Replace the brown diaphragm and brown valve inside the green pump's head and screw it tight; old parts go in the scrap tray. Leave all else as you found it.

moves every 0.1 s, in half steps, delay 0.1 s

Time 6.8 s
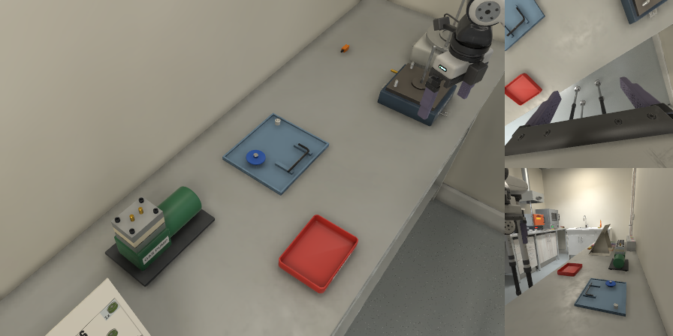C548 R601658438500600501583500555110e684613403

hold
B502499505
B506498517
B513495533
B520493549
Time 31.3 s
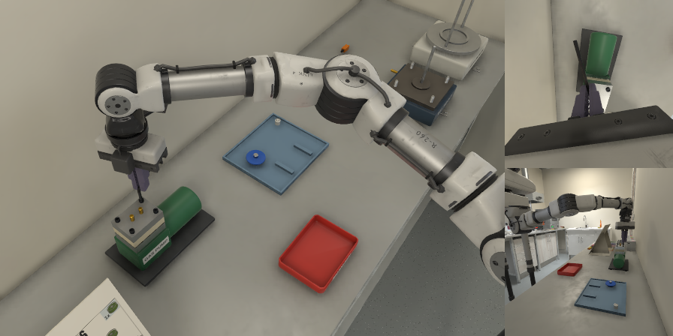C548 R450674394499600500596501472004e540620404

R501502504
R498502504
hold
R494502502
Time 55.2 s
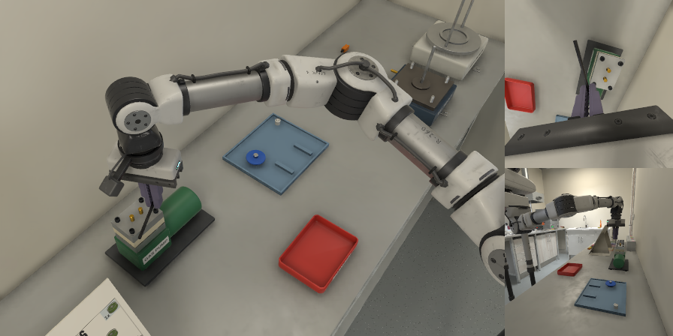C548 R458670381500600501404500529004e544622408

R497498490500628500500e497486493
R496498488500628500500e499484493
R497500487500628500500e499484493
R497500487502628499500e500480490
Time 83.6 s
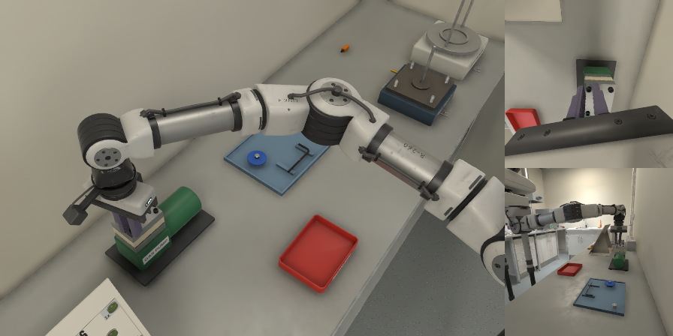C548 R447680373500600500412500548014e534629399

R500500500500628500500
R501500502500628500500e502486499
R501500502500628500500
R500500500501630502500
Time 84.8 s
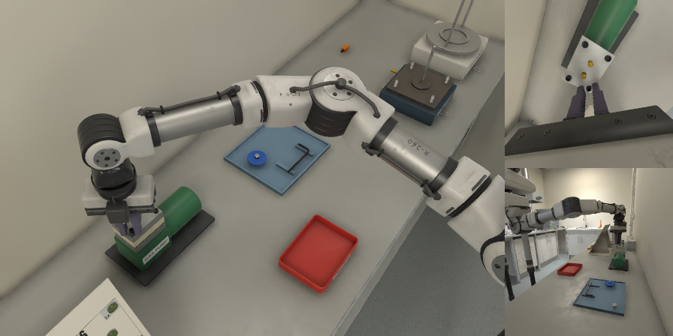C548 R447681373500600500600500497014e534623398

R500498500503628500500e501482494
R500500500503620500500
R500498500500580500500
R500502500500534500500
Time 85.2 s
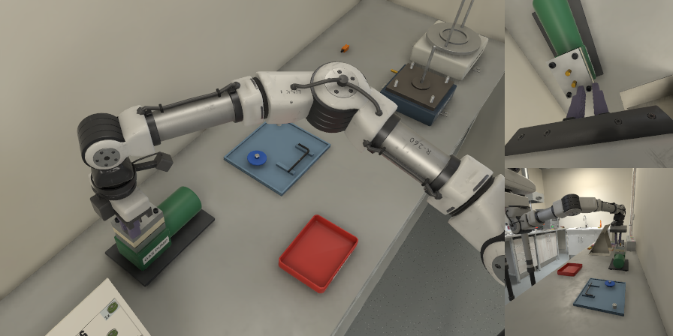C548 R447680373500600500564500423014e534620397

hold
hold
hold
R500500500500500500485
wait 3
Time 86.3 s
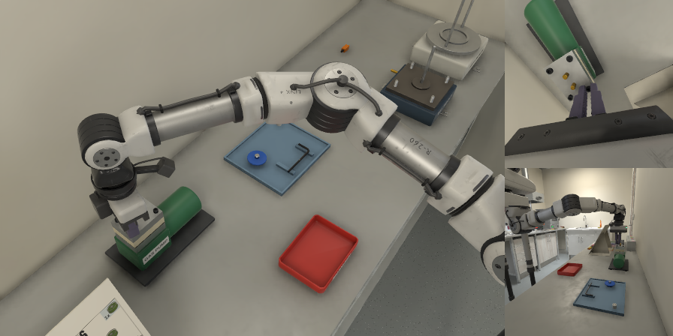C548 R447681373500600500558500419009e534620397

R500500500498388501500e498508504
R500500500497374500500
R500500500497372500500
R500500500499372498500e498512501
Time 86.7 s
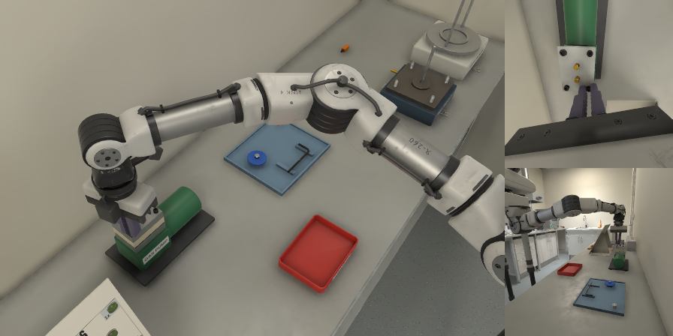C548 R447681373500600500596500471009e534621398

R500500500500372500500
R500500500500372500500e498508501
R498500501497372500500
R497500500497370500500e498512501
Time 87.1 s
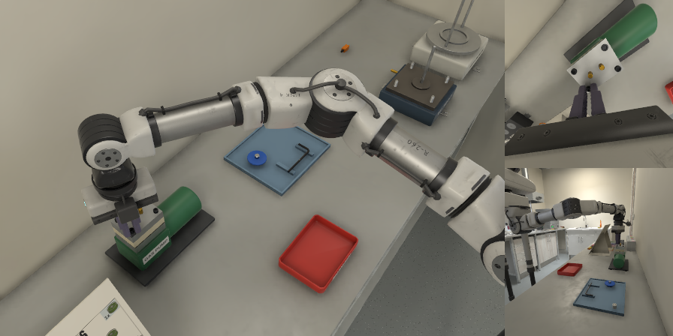C548 R448680373500600500583500556009e534624399

R497500500498370501500
R497500500498372501500e498508501
R497500500498372501500
R499500498498372501500e498506501
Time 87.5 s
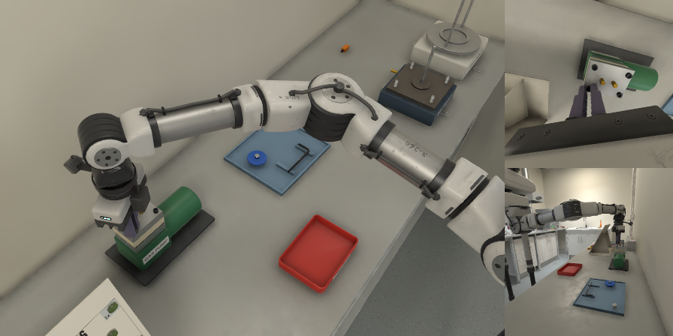C548 R448680373500600500508500600009e534626399

R499500498498370501500
R499500498497370500500e496504498
R499500498497372500500
R497500497497372500500
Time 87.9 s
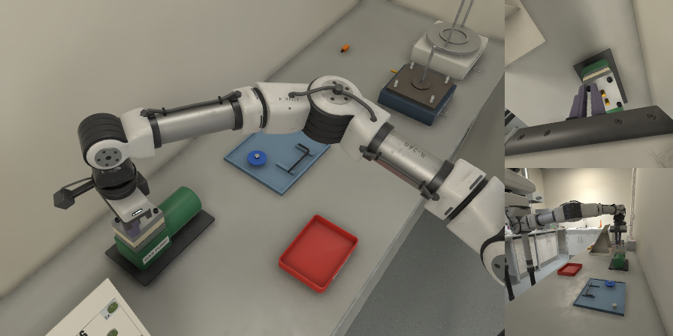C548 R448680374500600500428500569009e534628399

R497500497498372501500e497508500
R499500498498370501500
R499500498498370501500e498504501
R500500497497372500500
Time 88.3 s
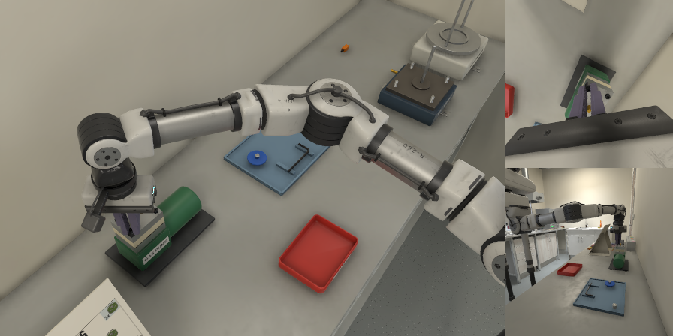C548 R447680374500600500401500487009e534630399

R500500497497372500500e500502500
R500500497497372500500
R500500497497370500500e500504500
R500500497497370500500
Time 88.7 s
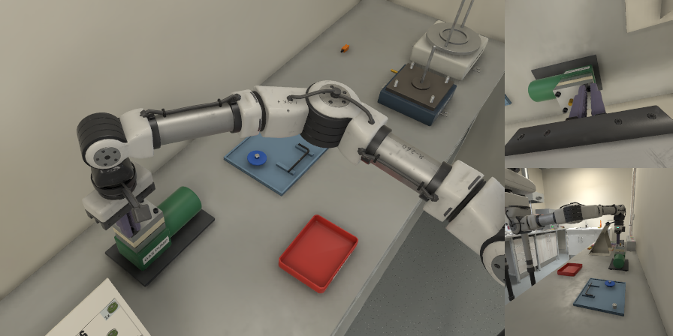C548 R447680374500600500447500415009e533631399

R500500497497398500500
R500500497498446501500
hold
R502500499500498500500
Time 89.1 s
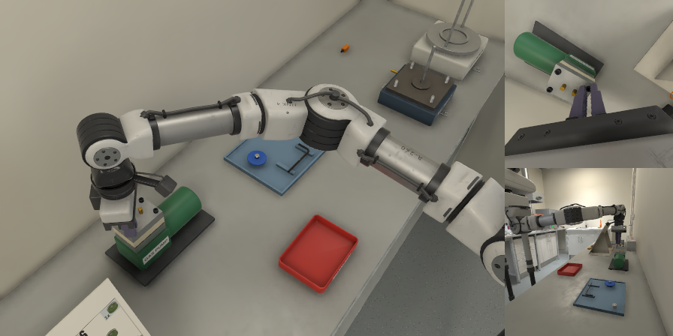C548 R447680373500600500513500401009e533632400

hold
R502500499499500498510
R502500499499502498506
hold
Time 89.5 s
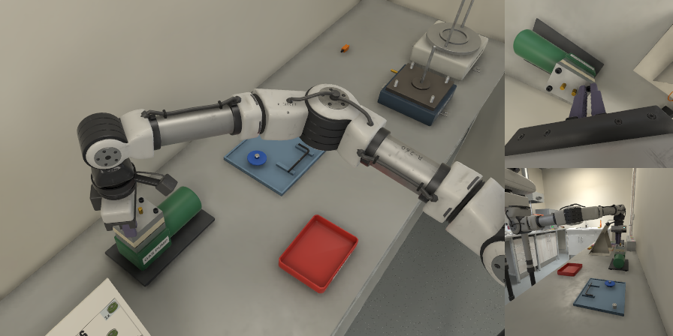C548 R447680373500600500514500401009e533632400

hold
R500500500500508500500e499490498
R498500501500550500500e503492500
R498500501501596502500
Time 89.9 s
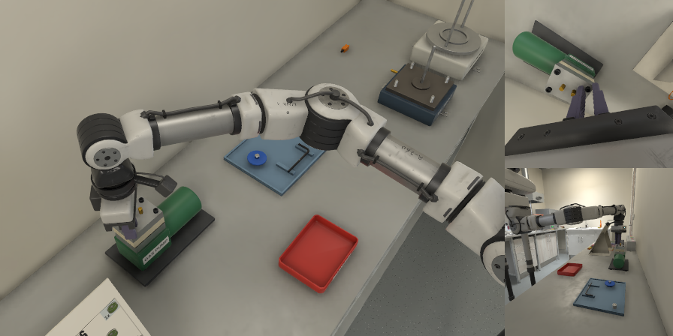C548 R447680373500600500509500400015e533632400

R500500500501622502500e501494502
R500500500502628499500
R500500500502628499500e500492497
R500502500502628499500
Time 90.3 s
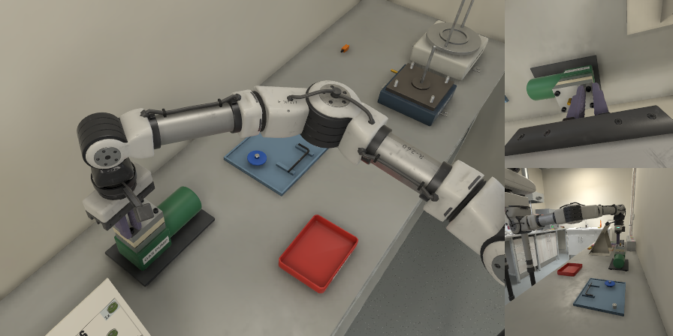C548 R447680373500600500433500426015e534631400

R500500500501628502500e501492502
R500498500501630502500
R500498500502630499500e500490497
R500500500500628500500
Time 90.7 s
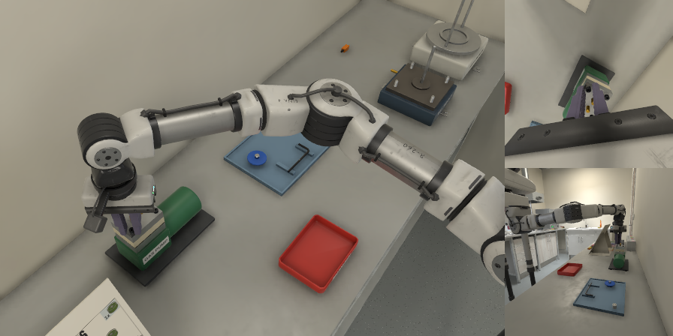C548 R447680373499600500400499506015e534630400

R500500500500628500500e503488500
R501500502503628500500
R500500500502628499500e499488496
R499500498500628500500
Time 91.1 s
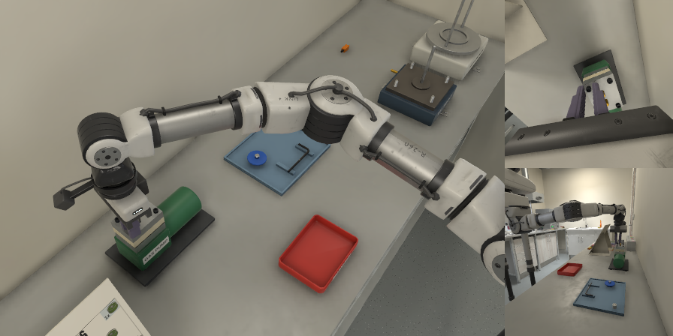C548 R447680373500600500442500581015e534628399

R500500500500630500500e502490499
R501500502502630499500
R500500500503628500500e500488497
R500500500501628502500
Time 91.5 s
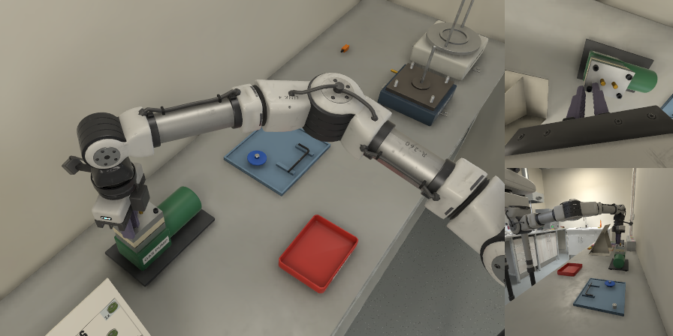C548 R447680373500600500527500596015e534626399

R500500500501628502500e502486499
R500500500500628500500
R499498498500628500500e502484496
R500500500500628500500
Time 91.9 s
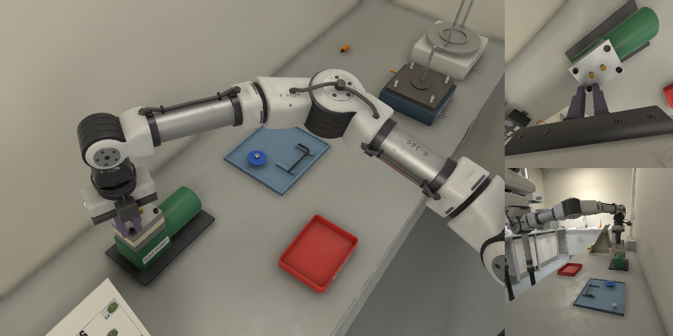C548 R447680373500600500592500540015e534624398

R501500502502628499500e502484496
R500500500502630499500
R500500500503630500500e501484494
R500500500501620502500
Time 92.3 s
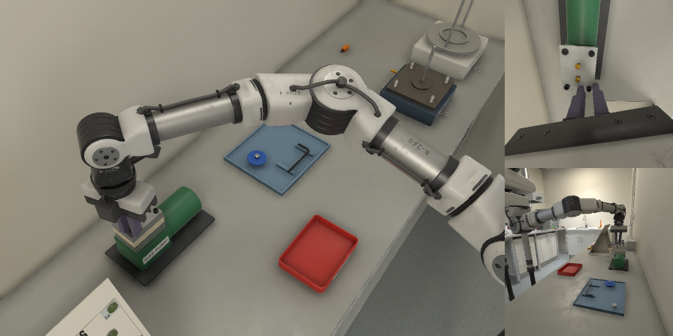C548 R447680373500600500589500454015e534621398

R500500500501578502500
R500498500500534500500
R500500500
hold
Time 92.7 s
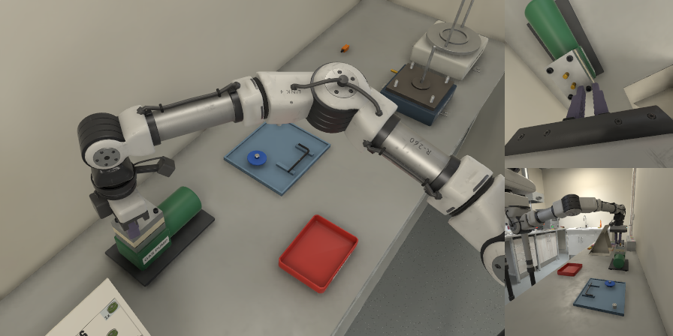C548 R447680373500600500558500419015e534620397

hold
R500500500500498500485
hold
R500500500500500500500
hold
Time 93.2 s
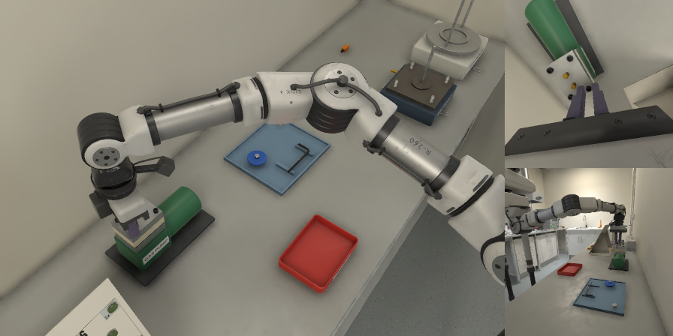C548 R447680373500600500559500419015e534620397

hold
hold
R500500500500474500500e502494499
R500500500500426500500
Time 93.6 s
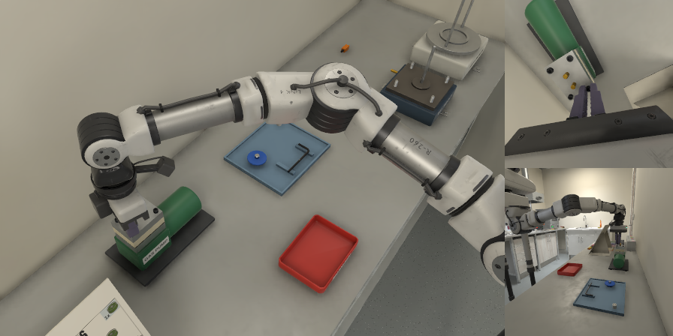C548 R447680373500600500559500419008e534620397

R500500500500388500500
R500500500497374500500e499516506
R500500500497372500500
R500500500497372500500e500510503
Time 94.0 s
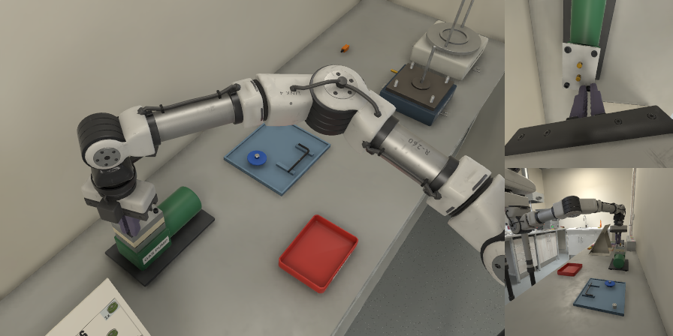C548 R447680373500600500598500482008e534622398

R500500500500372500500
R500500500500372500500e498508501
R498502501497370500500
R497502500497370500500e498512501
